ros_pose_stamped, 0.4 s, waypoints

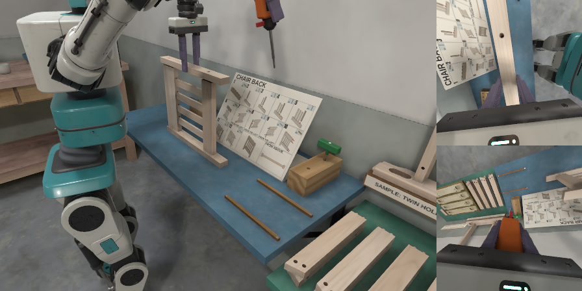R 462 -337 520, 41 -13 -90, 13 99 -8, 42. L 391 61 324, 1 0 -100, -96 -26 0, 38. Base. Camera 100 -909 563, 33 81 -49, 93 -38 1
right_pose: {position: {x: 0.4619, y: -0.3369, z: 0.5196}, orientation: {x: 0.054, y: 0.974, z: -0.055, w: 0.213}}
right_gripper: {position: 0.0418}
left_pose: {position: {x: 0.3912, y: 0.0613, z: 0.3241}, orientation: {x: -0.795, y: 0.607, z: -0.002, w: 0.001}}
left_gripper: {position: 0.0377}
base: {forward: 0.0000, left: 0.0000, turn_left: 0.000}

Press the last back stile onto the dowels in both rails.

right_pose: {position: {x: 0.4625, y: -0.3367, z: 0.5203}, orientation: {x: 0.054, y: 0.974, z: -0.055, w: 0.212}}
right_gripper: {position: 0.0318}
left_pose: {position: {x: 0.3907, y: 0.0626, z: 0.3016}, orientation: {x: -0.795, y: 0.606, z: 0.002, w: 0.000}}
left_gripper: {position: 0.0008}
